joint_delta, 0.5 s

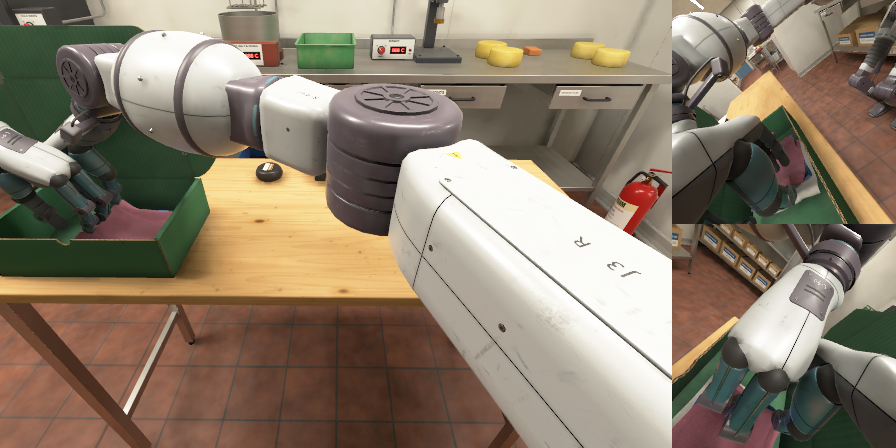R joints 128 -16 -87 49 96 -54 -22, 796 453 78, 14 0 -99, 13 99 2, 32, tips 21 32 153, 30 84 154, 6 84 154. L joints 114 71 -69 88 120 -84 -74, 712 448 78, 9 0 -100, 1 100 0, 32, tips 22 -32 153, 30 -84 154, 6 -84 154. Torso joints 290. Base. Head 0 37. Camera 262 0 413, 80 0 -61, 0 -100 0

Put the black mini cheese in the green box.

R534514508514522480506501t500500500i500500500m500500500 L532489516503500468539499t500500500i500500500m500500500
